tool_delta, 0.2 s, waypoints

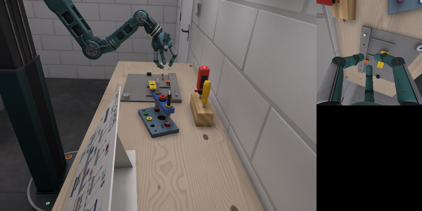R 48 351 1012, 22 96 16, -93 16 32, 29, tips 0 -24 152, 20 11 153, -20 11 153. Base. Camera 547, 2 51 86, 100 -4 0

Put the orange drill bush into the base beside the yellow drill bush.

R458514545497504484501t500501501i500500500m500500500 B500500500
